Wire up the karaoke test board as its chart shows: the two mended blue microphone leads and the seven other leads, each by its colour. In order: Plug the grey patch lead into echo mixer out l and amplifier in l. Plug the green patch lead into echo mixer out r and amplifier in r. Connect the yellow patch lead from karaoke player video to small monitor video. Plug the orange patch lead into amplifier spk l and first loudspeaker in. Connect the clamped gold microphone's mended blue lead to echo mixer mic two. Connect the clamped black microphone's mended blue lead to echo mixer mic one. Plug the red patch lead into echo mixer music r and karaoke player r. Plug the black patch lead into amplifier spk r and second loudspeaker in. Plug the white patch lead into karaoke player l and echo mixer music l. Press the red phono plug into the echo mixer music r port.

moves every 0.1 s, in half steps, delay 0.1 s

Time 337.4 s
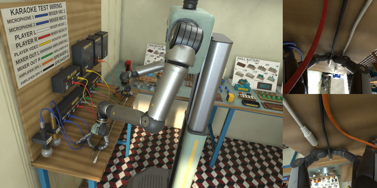C529 R489704614507590542406493532010t500485627i523601631m500513631r477602629e566617600 L456703459486591461598507483010t500516628i523398630m500489631r477398629e524622421

Rt500514492i500496504m500475481r500494505 Lt500487494i500503503m500521486r500505504
Rt500515491i500493506m500474480r500494505 Lt500483490i500507506m500526479r500506505
Rt500516491i500492506r500494505 Lt500483490i500509507r500506505
Rr500494505 Lt500482490m500526480r500506505
Ri500492506m500473480r500493505 Lr500507505
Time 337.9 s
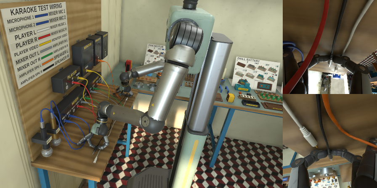C529 R488704614507590542406492532007t500486627i523600632m500511630r477595636e566617600 L456703459486591461598508483007t500516627i523400631m500490630r477404635e524622421

Ri500494505r500493504 Li500506505r500507505
Li500506505m500527479r500507504
R503504500t500517491m500473479r500495503 L501504499r500507504
R503496500i500492506r500493504 L501496499i500508506r500506504
R503490500t500517490i500491507m500472479 L501488499t500482489i500508506m500528478r500506503
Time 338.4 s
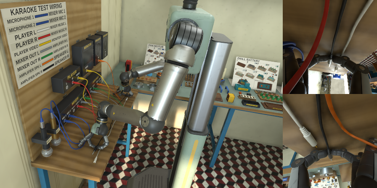C529 R488704614507590542406492532007t500486627i523598633m500511631r477586641e566617600 L456703459486591461598508483007t500515628i523401632m500490631r477414641e524622420

R503482500 L503482497
R506476500 L506476497i500507505r500502501
R507474498i500496503m500473479r500498501 L508470497t500483489i500507504m500527479r500503501
R514468497t500514492i500496502m500477484r500497501 L517462496t500486492i500507504m500523484r500504502
R522462493501500499500t500510495i500496502m500482489r500496502 L529456495t500490495i500507504m500518489r500505502
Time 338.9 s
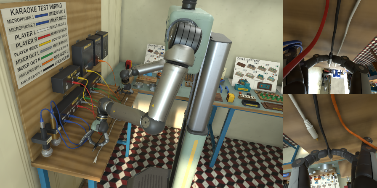C529 R489699614507590542405493532007t500486628i523589640m500511632r477580645e568617600 L456697459486591461598507482007t500514628i523412640m500490631r477420644e525622419

R534452493t500509495i500498501m500484490r500497501 L542446493t500491495i500507504m500516490
R544444491t500510495i500496502m500483489 L553440489t500490495i500506503m500517489
R555442488t500509495i500496502m500484490 L566442490t500488493m500520486r500500499
R563446482t500511494m500481488r500501499e561490480 L576456494t500486492m500522484r500499499
R564458478t500513492i500497501m500479485 L578472498t500485490i500502501m500525481
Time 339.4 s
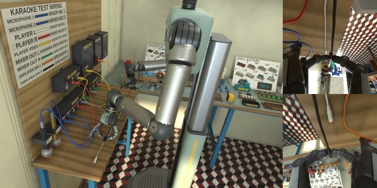C529 R500684611508590542405493532007t500486629i523583643m500510632r477576646e581616597 L471682457486591461598507482007t500514629i523420644m500490632r477424646e532620409

R560476473t500514491i500497501m500476483 L571486500t500483489m500527479
R541490476500494500500t500516489i500497501m500474480 L552494502500504500500i500502501m500526480
R518494481500484500500t500513492i500496502m500478485r500499501 L526498507500510500500t500485491m500524483
R501496482499476501500t500509495i500495502m500484490r500498501 L509498511500514497500t500489493i500502501m500519487r500502501
R496496480499470501500i500497501r500499501 L505496515500516497500t500491495m500516490r500501501
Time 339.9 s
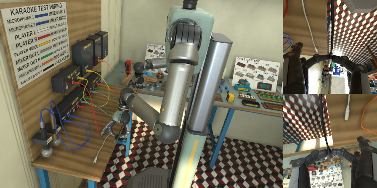C529 R511679605504590543403492524007t500486629i523578645m500510632r477577645e593610598 L484679458484591462597508477006t500514629i523422645m500490632r477423645e536617401

R496494478499466501500i500499500 L506496517501520499500i500501500
R498494476499464501500r500501500 L506496517500522500500r500499500
R498494476497464503500i500501500r500501499 L508496518500524500500
R496494478497462503500i500501500 L506496520501524499500
R495494476497464503500t500511494m500482488 L505496518501524499500
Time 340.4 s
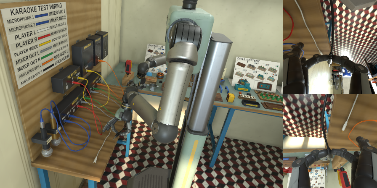C529 R509678599488591540401491491007t500486629i523577645m500510632r477577646e592601612 L485678464477591466590506458007t500514629i523424646m500490632r477423646e534616401

R495494476497464503500t500510494m500483489 L504496520501524499500
R495494473499464501500t500512493m500480487 L502496518501524499500
R495494473499462501500t500510494m500483489 L501496520503524500500
R496496475497464503500t500512493m500480487e423432557 L501496520501524501500
R496494475497464503500t500510494m500483489r500499501e442448536 L501496520500524500500
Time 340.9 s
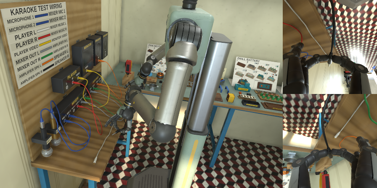C529 R506676593472591532411488457007t500486629i523577645m500510632r477577645e575584633 L485677470471592473578506438007t500514629i523424646m500490632r477423646e531615400

R496492472500464503500t500512493m500480487e461468521 L502496518501524499500
R496492472502462504500t500509495i500499500m500484490e475486510 L502496518501524499500
R495492471500462506500 L501496517500524500500
R490492469500464506500t500510494i500501500m500483489r500501499 L499496518500524500500
R487490469503464506500t500509495m500484490 L499496518501524499500
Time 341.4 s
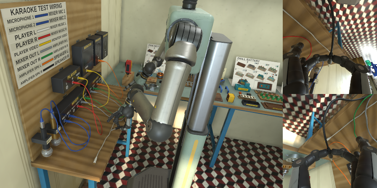C529 R504675585460590520431485429007t500486629i523576646m500510632r477576646e565576639 L485676475466592480562506421007t500514629i523424646m500490632r477423646e528615400

R489492468503464506500 L499496518501524499500
R490492466503464506500 L499496518501524499500
R487490464503462506500 L499494518503524500500
R486488460504464504500 L501494520501524501500
R484488455504464504500t500510494m500483489 L498496520500524500500
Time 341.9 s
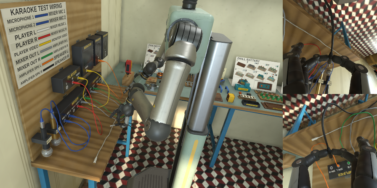C529 R499672576451587507461485409007t500486629i523578645m500510632r477578645e564576639 L484675481463592490542507409007t500514629i523424646m500490632r477423646e526614400

R482488451507464504500m500484489 L499498518501524499500
R481486447509464502500t500509495m500484490 L501496517501522499500
R478484441511466502500t500510494m500483489 L501496514500520500500
R476484437513468501500t500512493m500480487 L501496514500518500500
R475484439513472501500t500514491m500478484 L500496511500514500500
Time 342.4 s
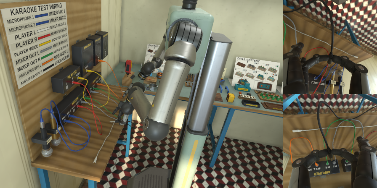C529 R493669561449586497494493400007t500486629i523578646m500510632r477578645e561582636 L484674487462592497522506403007t500514629i523424646m500490632r477423646e525614401

R478484444513478501500t500515490m500476482 L500498508501512499500
R484488453511484500500e471538473 L499498507501510499500
R489492465508488500500t500511493i500499500m500481487r500497501 L503498506500506500500
R494494480506494500500t500509495m500484490r500498501 L503498503501504501500
R500496492501498499500r500499501
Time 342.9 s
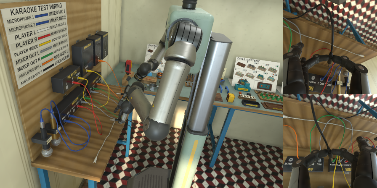C529 R488666549450586497511503401007t500486629i523577646m500510632r477576645e554593629 L484674489462593501513507401007t500514629i523424646m500490632r477423646e526615402

Rr500501500 L501498499500500500500
R503500500500500500500
L503500500
hold
hold
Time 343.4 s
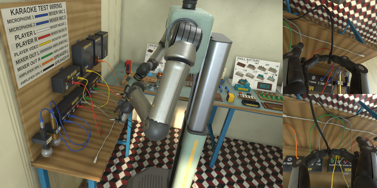C529 R488666548450587497512503401007t500486629i523577646m500510632r477577646e554594629 L484674489462592502512507401007t500514629i523424646m500490632r477423646e525615402

B500497498
R504498498 B501488490
B501475479
B502462469
B502452461
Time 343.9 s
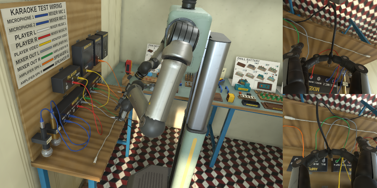C529 R490665558450587499507504400007t500486629i523577646m500510632r477577646e558594635 L483674499462592504508507401007t500514629i523424646m500490632r477423646e522615408

B502445455
B501442452
B501443453
B501446455
B502454461
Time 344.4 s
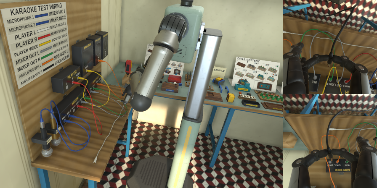C529 R505666603451587507490503401007t500486629i523577646m500510632r477577646e584594664 L489674546463593510491506401007t500514629i523424646m500490632r477423646e511615447

B501463468
B501474478
B501488490
hold
hold
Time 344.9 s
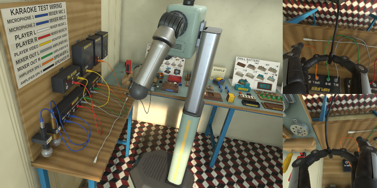C529 R516666623451587511482502402007t500486629i523577646m500510632r477577646e603594679 L494674568464592512482506402007t500514629i523424646m500490632r477423646e507614470

hold
hold
hold
hold
hold
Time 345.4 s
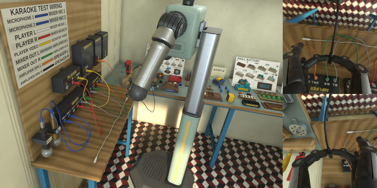C529 R515666622451587512482503402007t500486629i523577646m500510632r477577646e603594679 L494674567464592513482507402007t500514629i523424646m500490632r477423646e507615471

hold
hold
hold
hold
hold
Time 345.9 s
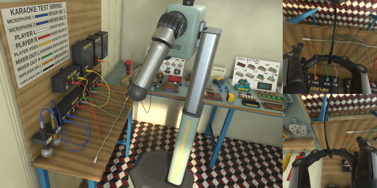C529 R515666622451587512482503402007t500486629i523577646m500510632r477577646e603594679 L494674567464592513482507402007t500514629i523424646m500490632r477423646e507615471

hold
hold
hold
hold
hold
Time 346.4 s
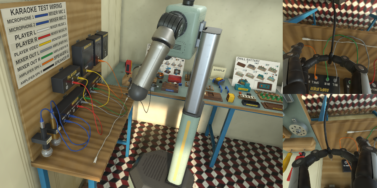C529 R515666622451587512482503402007t500486629i523577646m500510632r477577646e603594679 L494674567464592513482507402007t500514629i523424646m500490632r477423646e507615471

hold
hold
hold
hold
hold
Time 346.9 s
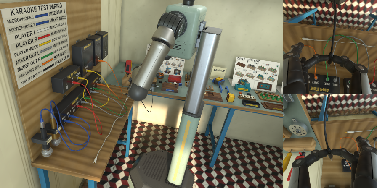C529 R515666622451587512482503402007t500486629i523577646m500510632r477577646e603594679 L494674567464592513482507402007t500514629i523424646m500490632r477423646e507615471

hold
hold
hold
hold
hold
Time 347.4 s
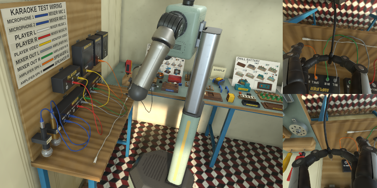C529 R515666622451587512482503402007t500486629i523577646m500510632r477577646e603594679 L494674567464592513482507402007t500514629i523424646m500490632r477423646e507615471

hold
hold
hold
hold
hold
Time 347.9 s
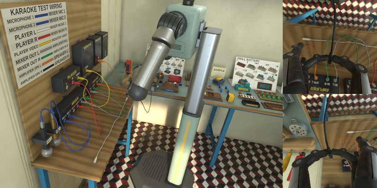C529 R515666622451587512482503402007t500486629i523577646m500510632r477577646e603594679 L494674567464592513482507402007t500514629i523424646m500490632r477423646e507615471

hold
hold
R500496500500500503500
R499494504502500504500
R498492509502500507500
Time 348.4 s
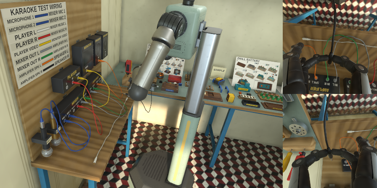C529 R515665622450586512482503402007t500486629i523577646m500510632r477577646e603593679 L494674567464592513482507402007t500514629i523424646m500490632r477423646e507615471

R495490512502500510500
R492488514503500511500
R491484519503500514500
R488482525504500517500
R486478527504500517500 L501498501
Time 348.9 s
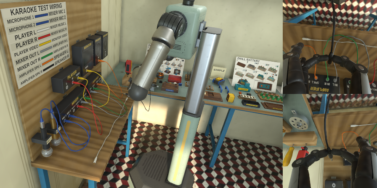C529 R513662627442580514481503402007t500486629i523577646m500510632r477577646e603592680 L494674567464592513482507402007t500514629i523424646m500490632r477423646e507615471

R480474536504500517500 L503498511
R476468543504500517500 L505500521
R475466548502500513500 L507500537
R475464548 L509498552
R472464548500500500500 L511498570
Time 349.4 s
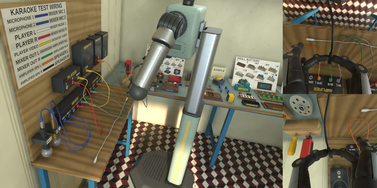C529 R506654639432571516481503402007t500486629i523577646m500510632r477577646e605583685 L495674573464592513482507402007t500514629i523424646m500490632r477423646e508617476

R473464544500500494500t500510493i500501500m500483489r500501500 L512498582
R478462539497500489500e479432532 L513498583
R483460536497500486500e470434530 L515498581
R486458530498500485500t500512492m500481487e463452523 L513498583t500490494i500499499m500517489r500499499
R487456526498500482500t500514491m500478485e457472517 L514498589t500491494m500516490
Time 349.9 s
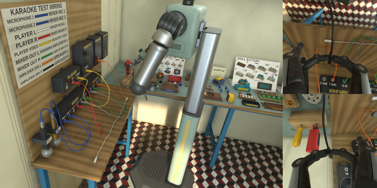C529 R499644650437576514481503402006t500486629i523578645m500510632r477578645e601567693 L498674596464593512482506402007t500514629i523424646m500490632r477423646e508622498

R491458524498500482500t500516489m500475481e455482510 L501496585t500490494m500517489
R491462522498500485500t500518487m500473478 L479496576t500488493i500499500m500520487
R491468516498500487500m500472477 L454500553t500486491m500522484
R491472510498502487500 L432498527t500485490m500525482
R493476507500502489500t500517488m500473479 L420498508t500483488m500527479
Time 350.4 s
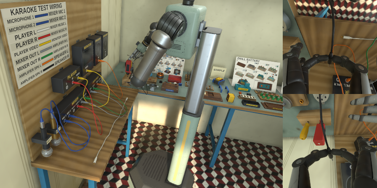C529 R496634657447584512482503402006t500486629i523578646m500510632r477578645e592561696 L492674616464593512482506402006t500514629i523422645m500490632r477422645e508620519

R496482504501500493500 L417500502t500484489i500501500m500526480
R499488501 L421500498t500487492i500503501m500522485r500503502
R500494500500500497500t500514491i500499500m500478485r500498500 L430498487t500491494i500504501m500517489r500504502
Rt500510493i500498501m500483489r500497501 L438500473i500501501m500516490r500502501
Rt500509494m500485491 L443500464i500499500r500499500
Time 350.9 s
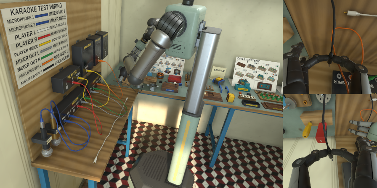C529 R495631659452587512482504402006t500486629i523577646m500510632r477576646e587560697 L470674616465593513482507402007t500514629i523425646m500490632r477425646e503618520

Ri500499500r500501500 L452498461t500491495r500498499
Ri500500499 L456498459
L463500466
L472500474
L484498485
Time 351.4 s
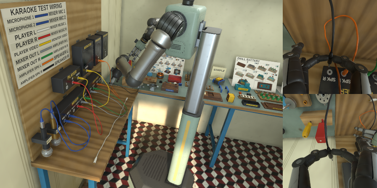C529 R495631658452587512482504402007t500486629i523576645m500510632r477577646e587560697 L458675606465593513482507402007t500514629i523424646m500490632r477423645e501618514

hold
hold
hold
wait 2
R500498494
hold
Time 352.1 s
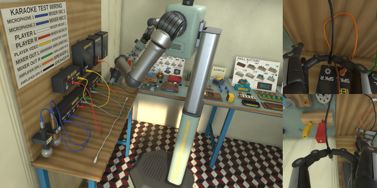C529 R495631659452587512482504402007t500486629i523576645m500510632r477577646e587560697 L456675605464593513482507402007t500514629i523424646m500490632r477423645e501618512

hold
hold
L492492500501498499500
L483486504501498496500
L478484504500498494500
L478486504500498494500
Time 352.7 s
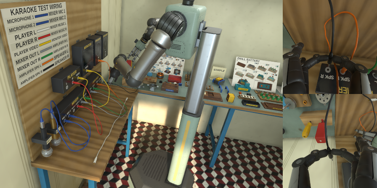C529 R495631658452587512482504402007t500486629i523576645m500510632r477577646e586561697 L454673606466593513483507402007t500514629i523424646m500490632r477423645e501618514

L479494502501498496500
L482500502
L482500499
L482500499
L483500501
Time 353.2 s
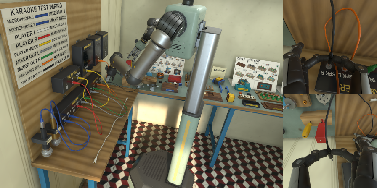C529 R495631658452587512482504402007t500486629i523576645m500510632r477577646e586561697 L448672607469594513485508402007t500514629i523424646m500490632r477423645e501617518

L483498501
L483498501
L483498501t500490494i500499499m500518489r500499500
L482498499t500488493m500520486
L482498499t500486491m500523483
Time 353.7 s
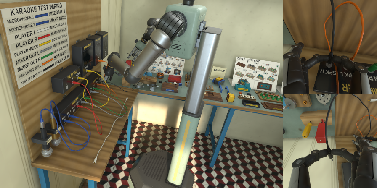C529 R495631658452587512482504402007t500486629i523576645m500510632r477577646e586561697 L444673608468594513484508402007t500514629i523424646m500490632r477423645e498616520

L482498499t500485490i500499500m500525481
L479496499t500483489m500527479
L476494500t500482487m500529476
L479496499
hold
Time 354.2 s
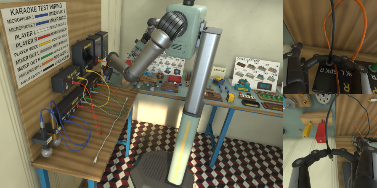C529 R495631658452587512482504402007t500486629i523576645m500510632r477577646e586561697 L441673609468594513484508402006t500514629i523422645m500490632r477422645e497614521

L491494498
hold
hold
L493494496
L496496496
L498498496t500487491i500493497m500522483r500494497
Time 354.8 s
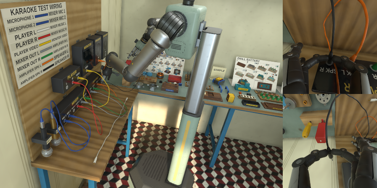C529 R495631658452587512482504402007t500486629i523576645m500510632r477577646e586561697 L440673609468594513484508402006t500514629i523422645m500490632r477422645e496614522

L500498494t500497497i500484491m500506493r500486492
Lt500505500i500481489m500494498r500477485
Lt500507501m500492499
Lt500507501i500489491m500492500r500488491
L503498497t500504500i500493494
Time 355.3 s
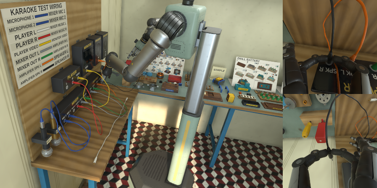C529 R495631658452587512482504402007t500486629i523576645m500510632r477577646e586561697 L440673608468594513485508402013t500517629i523404635m500486630r477402633e496614521

L508490497t500501500m500499500
L515480495
L529474495
L538474491
L527482492
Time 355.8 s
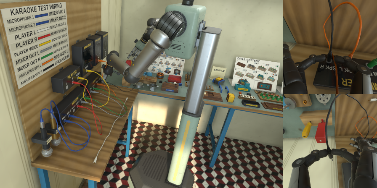C529 R495632658452587512482504402007t500486629i523576645m500510632r477577646e586561697 L444670608468594513484508402021t500520629i523398629m500482630r477397629e499616520

Re503516497
hold
R500500497501500501500e504518496 L514498497
R497500494504500504500 L548496490
R498504487509500505500 L579496483
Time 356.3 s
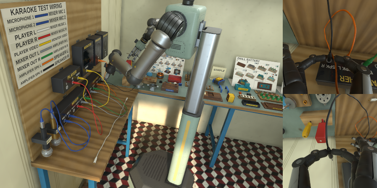C529 R495631658451586513482504402007t500486629i523576645m500510632r477577646e587563696 L448668607468594513485508402020t500520629i523398629m500482630r477397629e502618520

R496506483513498507500 L594498481
R492512479519498509500 L598500482
R486516477523498513500 L597500480
R483518474525496515500i500501500m500484490r500501499 L587500477
R485512472523498513500t500511493m500482488 L564498466499494501500
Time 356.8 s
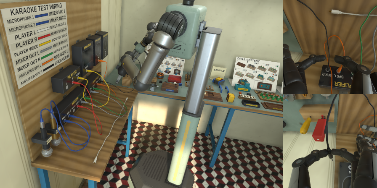C529 R492635655445580524482516403007t500486629i523576645m500510632r477577646e583571694 L472667603468594513485508402020t500520629i523398629m500482630r477397629e513623511

R483506468519498512500t500513492m500479486e477508495 L543498456497490503500
R482504467517496511500t500510493i500499501m500483489r500499500e477488501 L535498450496490502500
R480496468513498507500e484532485 L525496452496488502500
R477488460507498504500t500512492m500480487r500500501e491584456 L518496451497488503500
R474486457t500511493m500482488e499596445 L515496448497488503500
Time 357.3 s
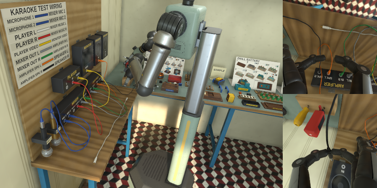C529 R487637648437569535482532407007t500486629i523577646m500510632r477576645e578577691 L485667591465594508493506400020t500520629i523398629m500482630r477397629e517625500

R471486457t500510494m500484490e503584443 L511498450497488503500
R477484463496500499500r500500499e524590430 L508498456497488503500
R483486471490500496500i500501499m500483489r500501499e543602406 L507498460496490502500e510500480
R488488481488502495500t500512492m500480486r500501499e541600391 L507496463496490502500e513502482
R488488484490504496500t500514491m500477484e522584387 L506496464497490503500e506500479
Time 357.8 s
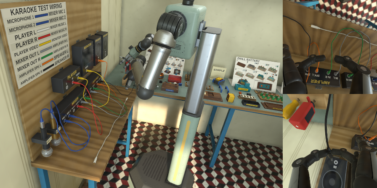C529 R480634638438571533483529406006t500486629i523577646m500510632r477577645e584605670 L487666579463593502503503400020t500520629i523398629m500482630r477397629e518624491

R485488484488502495500t500516489m500474481e506574372 L504498463497490503500e502496477
R484488482486502492500t500518487m500472478e494566350 L503498462497490503500
R485490484483504489500m500471477e478550341 L503498462499490501500
R480490487481504488500m500471476e452528355 L503498464499490501500
R468488490481502485500e420508380 L502496469497492503500
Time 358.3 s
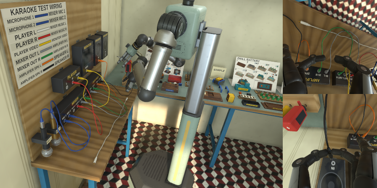C529 R477633634445580523482515403006t500486629i523577645m500510632r477578645e586626628 L488666569461592496513501401020t500520629i523398629m500482630r477397629e519623484

R454488493484502482500e400492419 L501498479
R446488499487502482500e398482466 L500500492499498501500
R452490505492502485500e419482496
R465492506498500490500t500516489i500499501m500475481r500498501e442486507 L503498503
R482492502500500494500t500512492i500496502m500480486r500495502
